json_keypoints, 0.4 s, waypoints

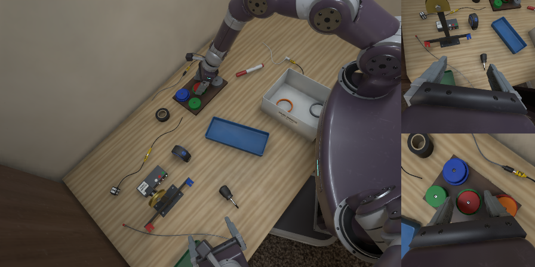R 595 -286 46, 46 16 -87, 34 -94 0, 72. L 379 283 221, 46 -50 -73, -76 -65 -3, 94. Base. Camera 321 277 842, 23 -38 -90, -96 -26 -14
{"right": {"points": [539.2, -305.9, 150.9, 579.2, -243.0, 46.2, 610.1, -329.8, 46.4]}, "left": {"points": [324.5, 343.5, 309.1, 336.0, 246.0, 219.6, 422.9, 319.8, 223.0]}, "base": [0.0, 0.0, 0.000]}

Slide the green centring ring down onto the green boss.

{"right": {"points": [538.4, -306.0, 136.8, 578.5, -243.2, 32.1, 609.4, -329.9, 32.3]}, "left": {"points": [324.3, 343.6, 309.0, 335.9, 246.2, 219.5, 422.8, 319.9, 223.0]}, "base": [0.1, 0.0, 0.000]}
